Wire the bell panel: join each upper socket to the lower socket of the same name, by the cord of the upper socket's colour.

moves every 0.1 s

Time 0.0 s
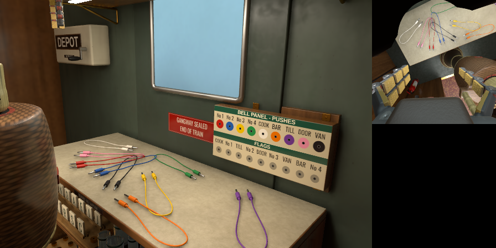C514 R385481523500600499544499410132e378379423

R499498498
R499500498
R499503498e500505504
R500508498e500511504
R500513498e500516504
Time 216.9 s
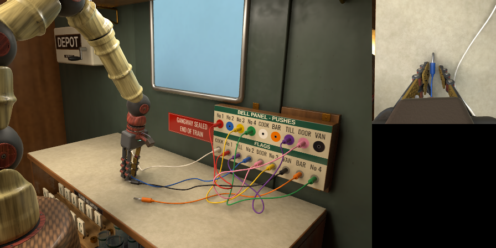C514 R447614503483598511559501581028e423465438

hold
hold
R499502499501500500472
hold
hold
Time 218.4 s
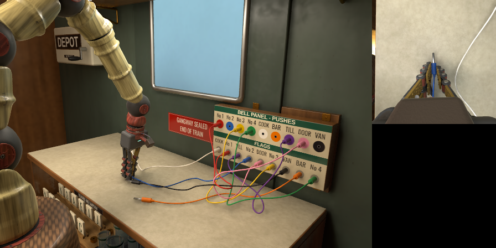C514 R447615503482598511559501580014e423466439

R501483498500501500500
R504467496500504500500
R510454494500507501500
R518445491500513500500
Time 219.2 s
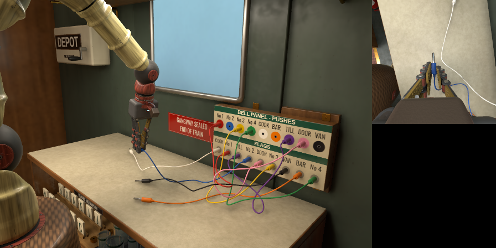C514 R460583498487598517582501557014e416453420

R538455485500527500500
R539458485499528500500
R540461486499529500500
R540466486499529500500
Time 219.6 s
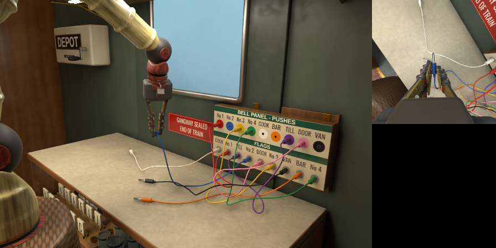C514 R476567492494598520598501522014e414449413

R541469486500529499500
R542473486500529499500
R544475487500530499500
R546481488500530499500
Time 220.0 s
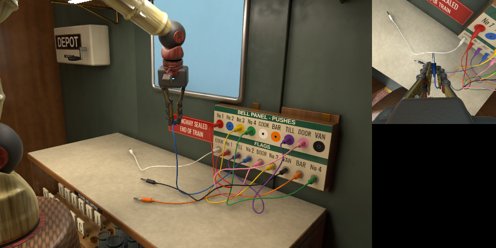C514 R493556488503598521598501481014e416448411

R547488491500530499500
R548498495500529500500
R550506500500527500500
R547514507500521499500
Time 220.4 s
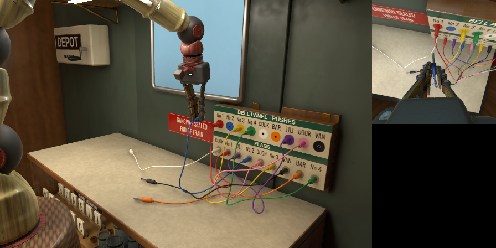C514 R513554486510598518583501444014e425451416

R541519512500516499500
R531520515500510499500
R524517515500506499500
R516512513
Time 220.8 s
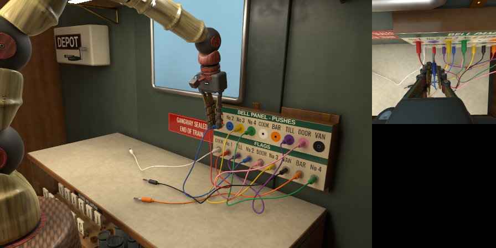C514 R527562492513598515572500431014e436457424

R510508509
R505504505
R502501501
hold
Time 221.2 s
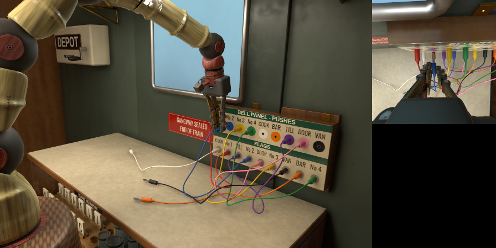C514 R530565495514598515572500431014e440459426

hold
hold
R502498501
R504496504499501500500
R506496506
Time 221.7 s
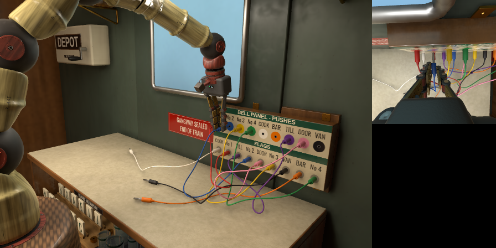C514 R531565496514598514572500430014e441460427

R506497506
R505498504
R503498502
hold
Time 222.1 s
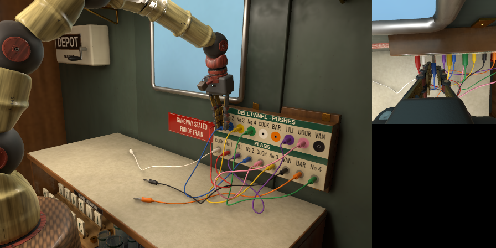C514 R533564498514598514572500430014e442462429

R500498499
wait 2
R501499500
R502500502
R504500503
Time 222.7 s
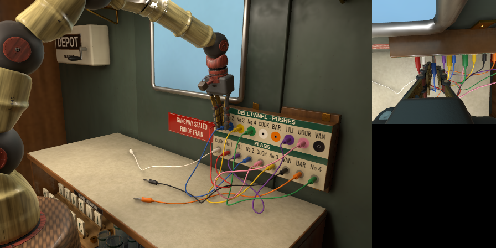C514 R534564499514598514572500430014e443462430

R505501505
R505501505
R504501504501500500510
R502500502501500500508
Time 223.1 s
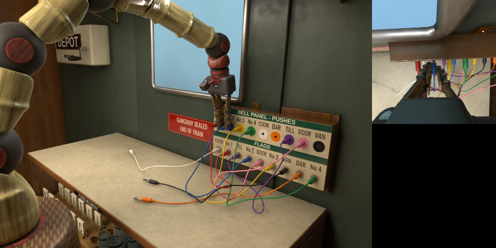C514 R535565500514598514571500430014e445463431

hold
R502499501
hold
hold
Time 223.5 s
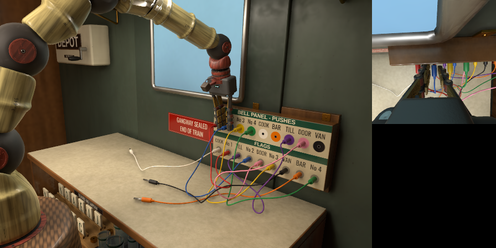C514 R536565501514598514571500430022e445464431

R497497496
R489498488
R482499480500499499500
R479498477
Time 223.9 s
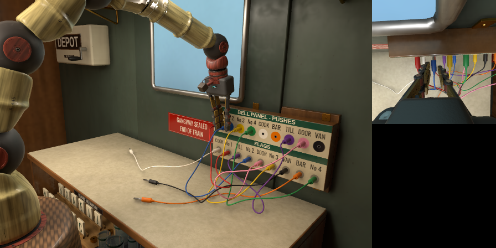C514 R532565497514598515572500430022e441461428

R483498481
R490499489
hold
R500500499
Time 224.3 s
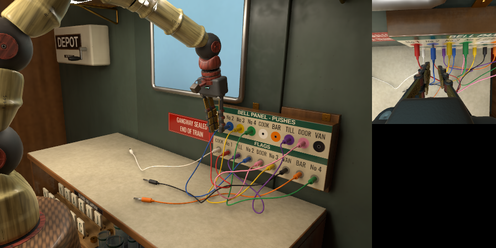C514 R528565492515598515572499431022e438458425

R500499499500500500478
hold
hold
hold
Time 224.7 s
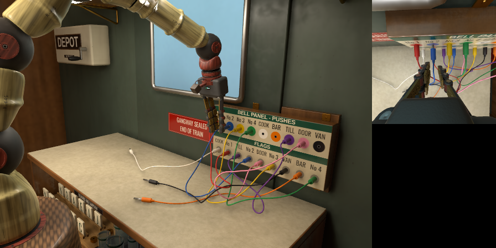C514 R528565493515598515572499431022e437458425

hold
hold
hold
hold
